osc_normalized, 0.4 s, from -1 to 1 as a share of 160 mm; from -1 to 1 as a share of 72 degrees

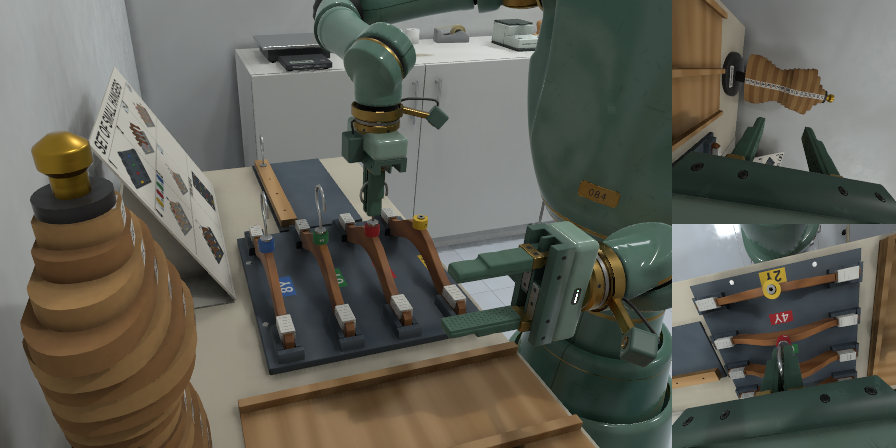R 407 -201 132, 1 0 -100, 32 95 0, 3. L 540 78 189, 93 -36 0, 0 0 100, 52. Base. Camera 869 322 487, -53 -70 -49, -80 60 0

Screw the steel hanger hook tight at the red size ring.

[-0.004, 0.000, -0.001, 0.004, 0.001, -0.708, 1.00, 0.000, 0.000, 0.000, 0.000, 0.000, 0.000, 0.05, 0.000, 0.000, 0.000]
